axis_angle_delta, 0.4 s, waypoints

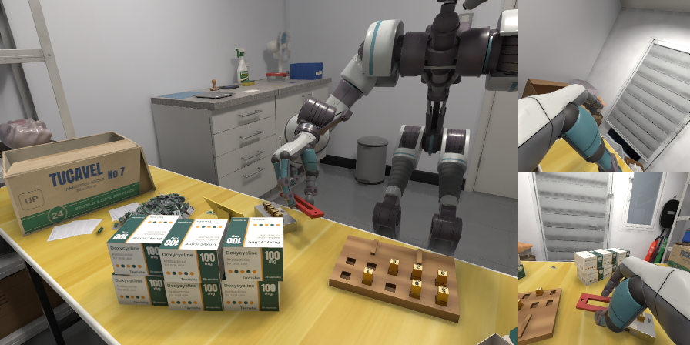R 805 -200 79, 42 35 -84, 86 -45 25, 17, tips 21 31 153, 23 82 155, 9 56 78. L 702 122 468, 76 -48 -44, -59 -79 -15, 119, tips 21 14 152, 30 -130 154, 6 -130 154. Camera 1383 66 396, -78 -50 -37, -52 85 -5

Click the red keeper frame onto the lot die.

right position: -0.5 -6.4 -0.5; rotation: -0.29 -0.37 -0.88 8.4; gripper: 0.2; thumb: 0.1 1.0 -0.2; index: 0.2 -1.0 -0.3; middle: 0.0 0.0 0.0
left position: 0.0 0.0 0.0; rotation: 0.45 0.32 0.83 0.1
